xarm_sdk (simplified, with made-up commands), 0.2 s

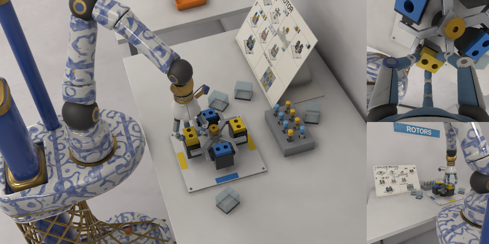R 369 -96 1032, 0 -1 -100, 1 -100 1, 39, tips 0 -25 146, 25 14 146, -24 14 146. Base. Camera 187 -1286 2358, 10 68 -73, 96 -26 -11
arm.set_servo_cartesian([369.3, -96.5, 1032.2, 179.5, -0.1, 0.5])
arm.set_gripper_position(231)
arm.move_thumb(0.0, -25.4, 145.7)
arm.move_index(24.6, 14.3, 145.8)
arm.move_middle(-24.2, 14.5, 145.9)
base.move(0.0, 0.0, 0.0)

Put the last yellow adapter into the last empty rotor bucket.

arm.set_servo_cartesian([369.4, -96.4, 1026.0, 179.5, -0.2, 0.5])
arm.set_gripper_position(143)
arm.move_thumb(0.0, -17.9, 142.9)
arm.move_index(10.8, 8.8, 140.2)
arm.move_middle(-10.4, 10.1, 140.9)
